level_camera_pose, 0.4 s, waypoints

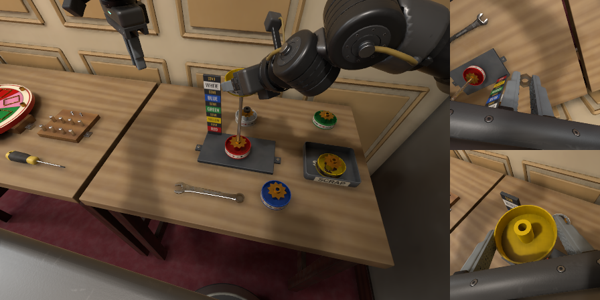R 42 280 450, -38 57 73, 87 -4 49, 83. L -207 250 483, 0 100 0, -62 0 78, 16. Base. Head 15 50. Camera 567, 0 77 64, 100 0 0
R511570363462557573587496549083 L448563371500600500438500578016 B500500500 E500500

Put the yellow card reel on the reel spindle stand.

R510572362461557572587498548080 L448562371500600500438500578000
